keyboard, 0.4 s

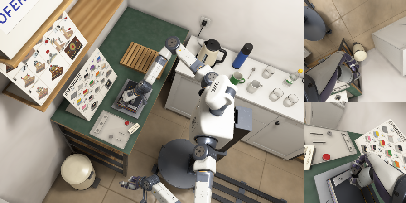R -14 1613 801, -3 100 4, -97 -2 -24, 32, tips 15 23 125, 24 71 125, 6 70 125, -10 39 64, -22 39 59. L -22 1543 250, -93 31 19, -30 -95 4, 10, tips 15 -34 124, 24 -59 125, 7 -60 125, -10 -40 66, -21 -39 59. Camera 1703, 9 89 45, 100 -10 0

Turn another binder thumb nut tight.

R> d1 w1 q25 x1 ring 0 1 2 L> x1
